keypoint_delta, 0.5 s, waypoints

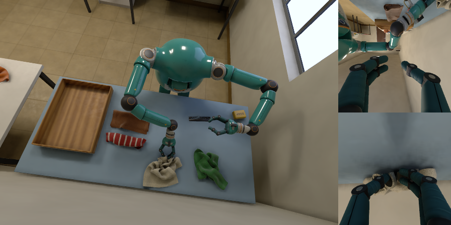R 92 1093 123, -9 68 -73, 99 1 -12, 20, tips 0 -19 145, 12 18 146, -12 18 146. L 330 831 274, -99 8 13, -13 -1 -99, 28, tips 0 23 145, 12 -22 146, -12 -22 146. Base. Camera 1117, 9 92 38, 99 -10 0

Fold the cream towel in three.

R499496494495500500504501499t500500500i500501500m500500500 L500500500499500495500500504t500500500i500500500m500500500 B500500500
